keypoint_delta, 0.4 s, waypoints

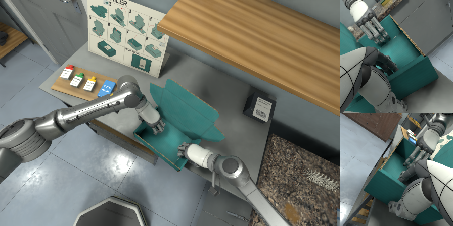R 157 710 99, -8 99 6, -80 -10 59, 20, tips 16 37 133, 25 73 136, 6 74 136, -11 74 131. L -10 720 243, 1 100 0, -81 1 58, 63, tips 12 -12 134, 25 -91 136, 6 -92 136, -11 -90 131. Base. Camera 738, 11 91 40, 99 -12 0

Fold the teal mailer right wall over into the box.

R502500500484498512516503488t499517494i499484495m499491497r500498499 L501510500497498500490503506t500499500i500500500m500506501r500500500 B500500500
